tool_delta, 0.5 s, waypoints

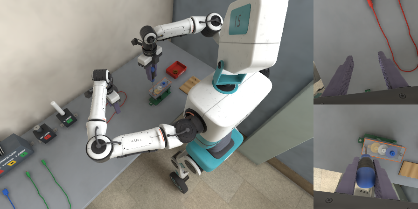R -38 745 646, 3 100 -2, 65 0 76, 29. L -241 822 491, 0 100 1, -67 0 74, 54. Base. Camera 1006, -1 85 53, 100 2 0

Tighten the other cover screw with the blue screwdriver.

R500500500495500370471 L500500500 B500500500
